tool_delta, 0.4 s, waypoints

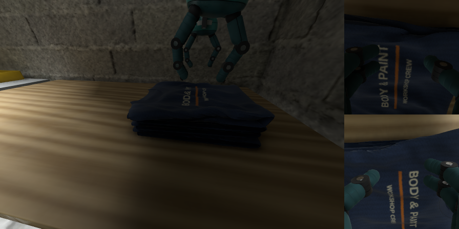R 60 32 237, -7 100 1, -98 -7 16, 55, tips 0 -37 146, 12 35 147, -12 36 147. L 107 31 478, 2 100 0, 98 -2 -17, 54, tips 0 37 145, 12 -35 146, -12 -35 147. Base. Head 45 28. Camera 198, 0 47 88, 100 0 0

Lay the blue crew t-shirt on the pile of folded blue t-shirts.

R500500500501500500499t500500500i500500500m500500500 L500500500500500500501t500500500i500499500m500500500 B489516500 E500500
